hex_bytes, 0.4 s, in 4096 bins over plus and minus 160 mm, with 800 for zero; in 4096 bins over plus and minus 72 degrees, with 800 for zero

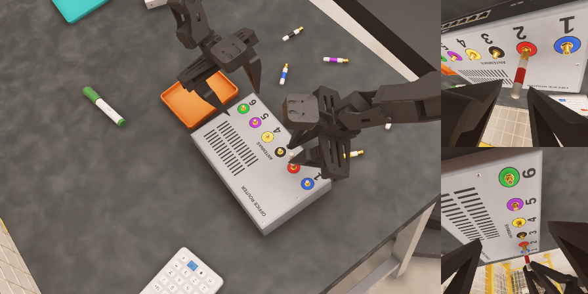R -113 804 523, 32 85 -42, 80 -1 59, 66. L -28 816 413, -69 72 4, 0 6 -100, 25. Camera 916, -16 87 47, 98 18 0

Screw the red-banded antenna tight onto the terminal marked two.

8008008008008008000217E07EA83956D7CB5BA9F8
